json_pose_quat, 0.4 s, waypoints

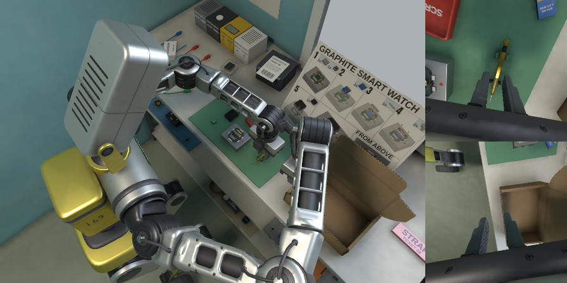R 418 -258 244, 0 0 -100, 97 25 0, 26. L 468 -78 33, 0 0 -100, 17 -99 0, 22. Base. Camera 90 -458 1017, 22 45 -86, 85 -52 -5
{"right": {"position": [0.418, -0.258, 0.244], "rotation": [0.001, 0.612, 0.791, 0.001], "gripper": 0.026}, "left": {"position": [0.468, -0.078, 0.033], "rotation": [0.002, -0.997, -0.083, 0.001], "gripper": 0.022}, "base": [0.000, 0.000, 0.000]}

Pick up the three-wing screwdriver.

{"left": {"position": [0.468, -0.078, 0.025], "rotation": [0.001, -0.997, -0.083, 0.001]}}
